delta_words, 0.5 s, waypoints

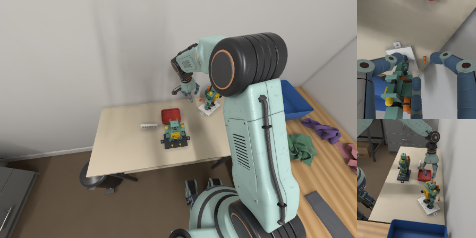R 79 557 518, 26 96 12, -4 -11 99, 51, tips 0 -34 146, 29 17 146, -29 17 146. Base. Camera 705, 0 85 53, 100 0 0

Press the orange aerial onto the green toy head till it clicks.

R right 79 down 96 away 81 tipaway 1 ccw 9 tipright 9 open 1t500500500i501500500m499500500
